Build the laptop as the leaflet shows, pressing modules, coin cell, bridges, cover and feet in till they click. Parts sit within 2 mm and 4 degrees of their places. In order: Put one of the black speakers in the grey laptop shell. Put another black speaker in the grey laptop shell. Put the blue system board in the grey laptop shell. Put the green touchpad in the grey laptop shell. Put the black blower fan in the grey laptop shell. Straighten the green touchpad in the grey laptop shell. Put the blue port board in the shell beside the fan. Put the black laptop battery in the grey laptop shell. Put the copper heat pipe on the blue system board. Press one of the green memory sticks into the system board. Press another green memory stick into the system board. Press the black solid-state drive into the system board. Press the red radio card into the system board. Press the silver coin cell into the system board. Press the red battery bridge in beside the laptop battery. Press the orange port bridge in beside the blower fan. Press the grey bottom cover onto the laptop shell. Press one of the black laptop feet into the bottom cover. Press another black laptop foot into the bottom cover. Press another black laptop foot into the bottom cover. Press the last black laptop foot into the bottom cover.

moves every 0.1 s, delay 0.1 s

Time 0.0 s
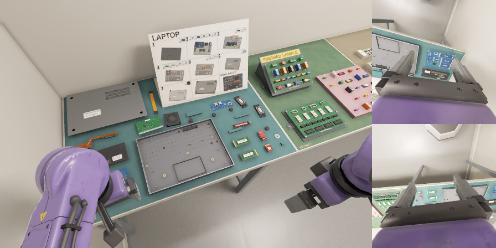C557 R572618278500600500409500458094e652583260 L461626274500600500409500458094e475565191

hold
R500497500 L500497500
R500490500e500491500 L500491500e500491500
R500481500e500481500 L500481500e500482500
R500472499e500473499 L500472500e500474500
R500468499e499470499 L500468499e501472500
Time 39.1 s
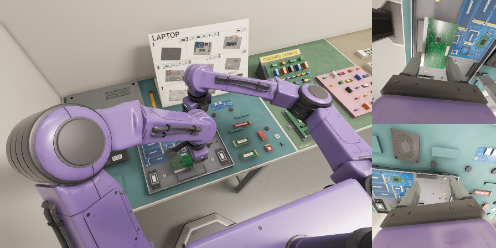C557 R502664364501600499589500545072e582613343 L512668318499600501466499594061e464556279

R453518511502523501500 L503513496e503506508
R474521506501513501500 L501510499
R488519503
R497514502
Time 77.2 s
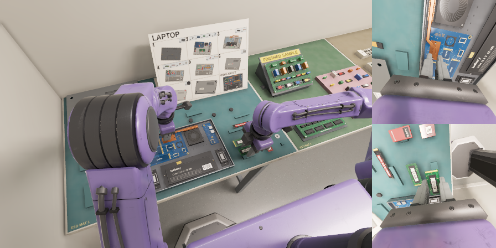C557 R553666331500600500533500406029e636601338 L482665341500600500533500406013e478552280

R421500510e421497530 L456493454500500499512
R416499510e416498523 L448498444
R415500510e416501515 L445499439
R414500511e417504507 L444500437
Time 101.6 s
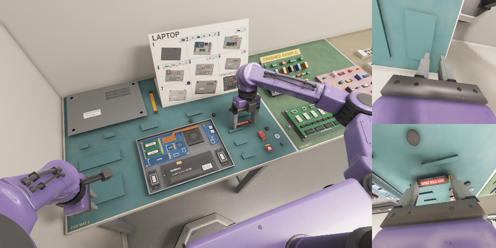C557 R563672363510593466596500529079e630615340 L431663281500600500533500406025e462539244

R479477491502500501500e492493504
R463486484504500501500
R449493477506499502500
R436498471508499502500
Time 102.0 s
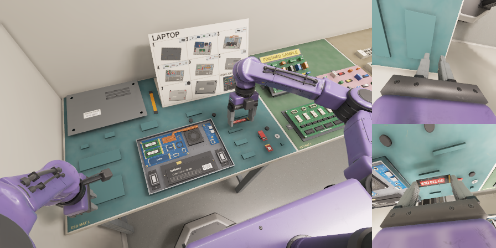C557 R551666357509595470595500530079e625613342 L431663281500600500533500406025e462539244

R428500468509499503500e456504512
R424500466509499503500e448506511
R422500466509499503500e442506508
R422500465509499503500
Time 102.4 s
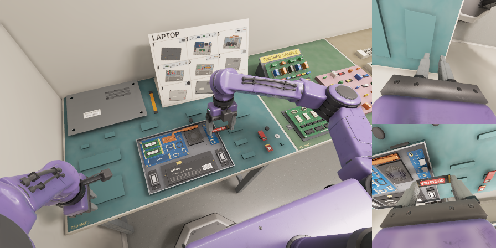C557 R530666347507598479595500531079e609614345 L431663281500600500533500406025e462539244

R422501465509499503500
R422501465509499504500e433497496
R422500466509499504500e432498490
R424500467509499504500e431500484
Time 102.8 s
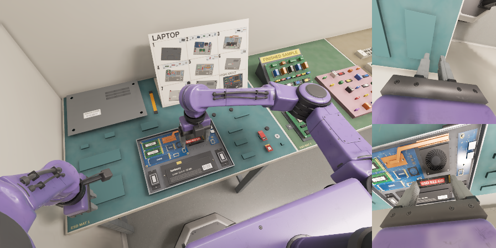C557 R504666335504599489595500532079e586613344 L431663281500600500533500406025e462539244

R428500468509499503500e432499478
R438501472508499503500e442498477
R451502478506500502500e453499478
R468505486504500502500
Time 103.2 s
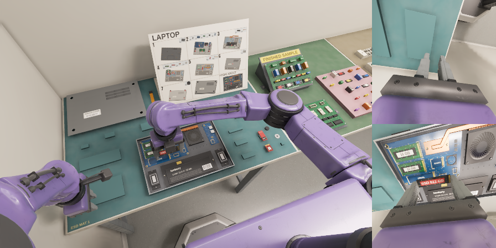C557 R483666324501600497594499533079e566613336 L431663281500600500533500406025e462539244

R482508493
R492511497
R498512500501500501500
R500510500
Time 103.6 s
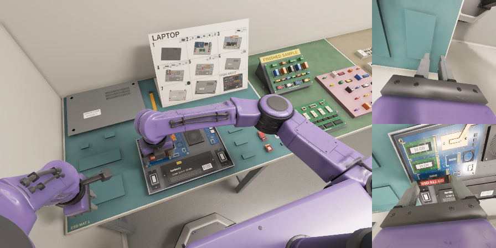C557 R479670322500600499594500533079e562614333 L431663281500600500533500406025e462539244

hold
R500502500
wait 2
R500501500
R500502501
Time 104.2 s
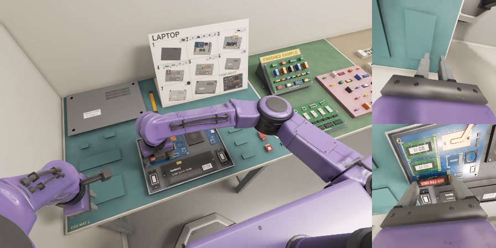C557 R479671322500600500594500533079e562615333 L431663281500600500533500406025e462539244

R500506501
R500509501
R500510500
R500509500
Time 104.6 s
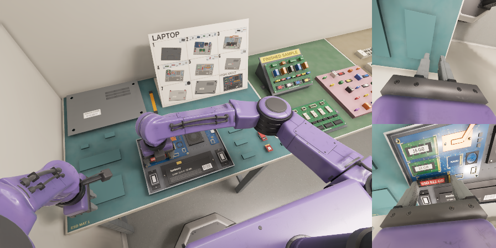C557 R479673322500600500594500533079e562616333 L431663281500600500533500406025e462539244

hold
R500503500500500500510
R500501500500500500504
hold
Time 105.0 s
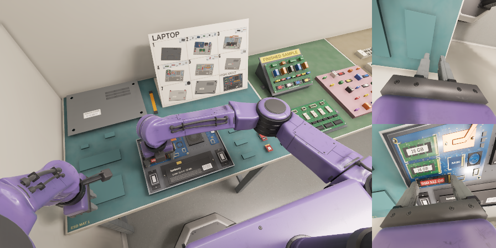C557 R479674322500600500594500533087e562616333 L432663281500600500533500406025e462539244

R499500500
R499499500
R499496500500500500500e499502499
R499494500500500500460
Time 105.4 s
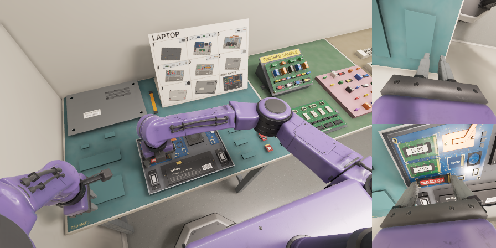C557 R479674322500600500594500534083e562616333 L431663281500600500533500406025e462539244

R499493501500500500460
R499496502500500500460
R499498504500500500460
R499500504500500499486
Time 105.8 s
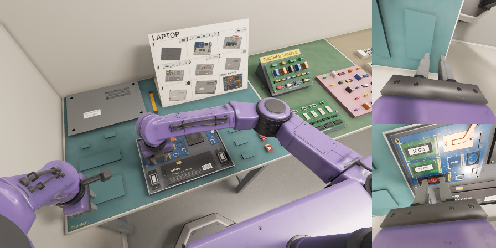C557 R478673323500600500594500534000e562616333 L431663281500600500533500406025e462539244

hold
R500500502
hold
hold
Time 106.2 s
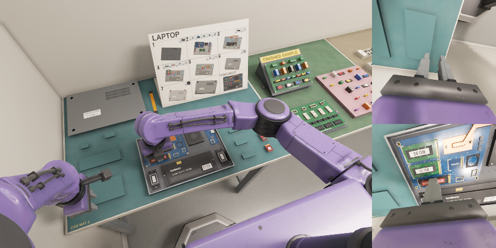C557 R478673323501600500594499534000e561616332 L431663281500600500533500406025e462539244

hold
hold
R500502500
R500505500
R500509500
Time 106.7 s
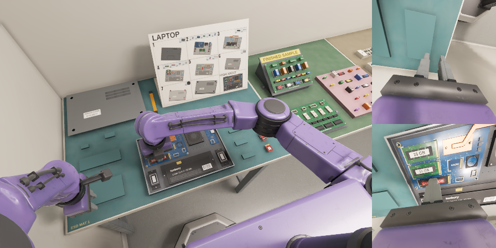C557 R478673324501600500594499534000e561616332 L431663281500600500533500406025e462539244

R500512500
R500514500
R500517500
R500517500500500500500
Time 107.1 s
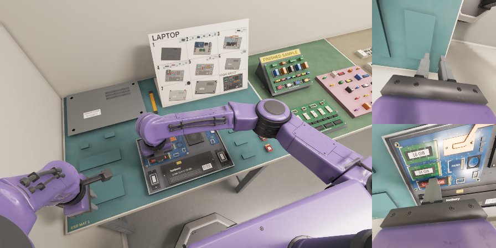C557 R478674324500600500594500534000e561617332 L432663281500600500533500406025e462539244

hold
hold
hold
R500513500
R500509500
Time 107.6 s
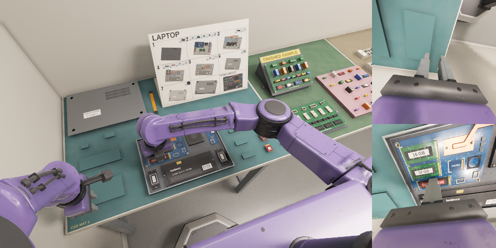C557 R478674324499600501594500534000e561617332 L432663281500600500533500406025e462539244

R500505500
R500502500e500503500
R500501500
hold
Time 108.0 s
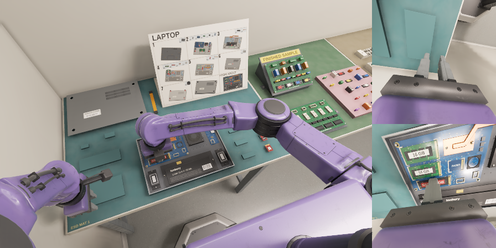C557 R478674324500600500594500534000e561617332 L431663281500600500533500406025e462539244

hold
hold
R500495500
R500489500
R500481500
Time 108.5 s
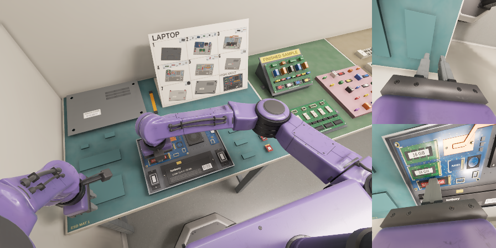C557 R478672324500600500594500534000e562616332 L431663281500600500533500406025e462539244

R502477499500501500500
R508480500500503500500e506491505
R516486501500506500500
R530493503500513500500
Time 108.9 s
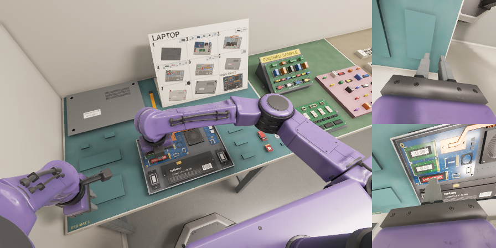C557 R481666324500600500595500530000e563613334 L431663281500600500533500406025e462539244

R545498504500519500537
R562499506500526500500e557491524
R574500506500530500500e570489523 Le501501500
R582500507499533499500e577487519
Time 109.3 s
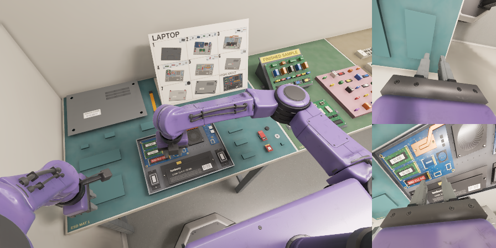C557 R501666327499600501600501502037e580609342 L431663281500600500533500406025e462539244

R585501507499535499500e581488512
R585500506499536499500e583488504
R586500506499536499500e585488495 Le500500500
R586501506499536499500e586488486
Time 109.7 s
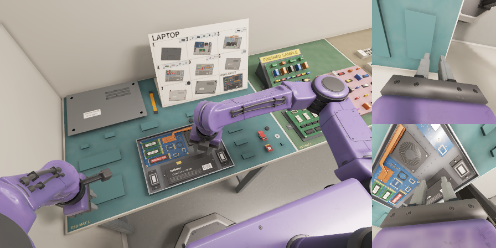C557 R525666330499600500594501467037e607606346 L431663281500600500533500406025e462539244

R586501506499536499500e587492477
R586500506499536499500e586495467
R585500506500536499500e586497457
R584500507500535499500e582500447
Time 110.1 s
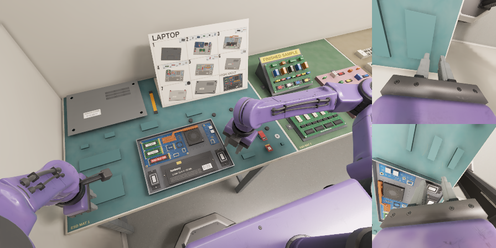C557 R553666333499600500574501432037e637604338 L431663281500600500533500406025e462539244

R581500507500534499500e573504440
R573500505499531499500
R562501504499526499500
R546504503499519499500
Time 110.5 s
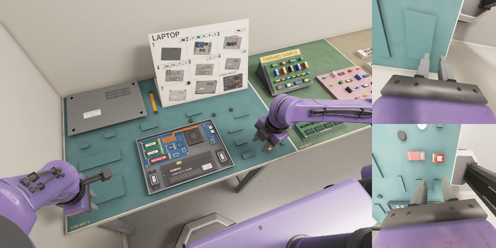C557 R579666336499600500542500409037e659605319 L432663281500600500533500406025e462539244

R531508503500513499500
R517512502
R508514501
R502513500
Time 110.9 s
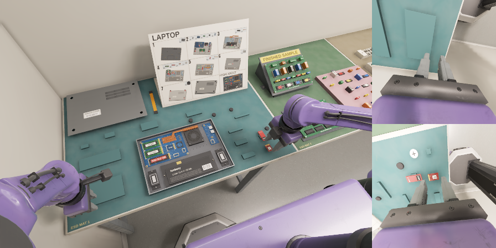C557 R585669337500600500535500406037e665607311 L431663281500600500533500406025e462539244

R501510500
R500506500
hold
hold
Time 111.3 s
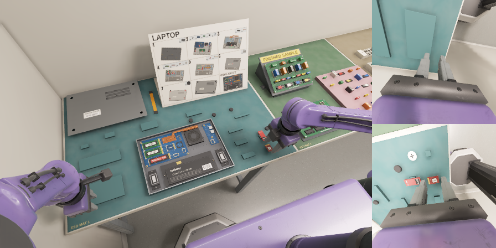C557 R585672337500600500534500406037e665607312 L431663281500600500533500406025e462539244

hold
R499501501500501500500
R499503501
R499508501
R500512501500501500500
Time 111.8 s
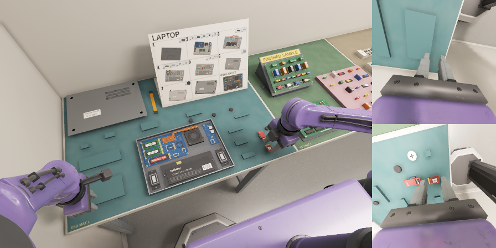C557 R585672337500600500534500406037e664607312 L431663281500600500533500406025e462539244

R500513500
R500510500
R500506500
R500503500
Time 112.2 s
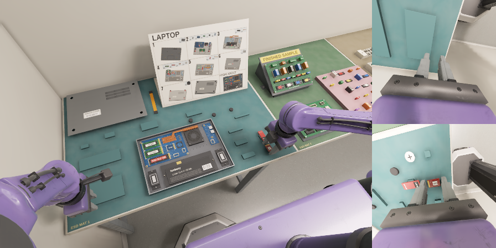C557 R585676337500600500533500406037e664608313 L431663281500600500533500406025e462539244

hold
hold
R500500500500500500488
hold
hold
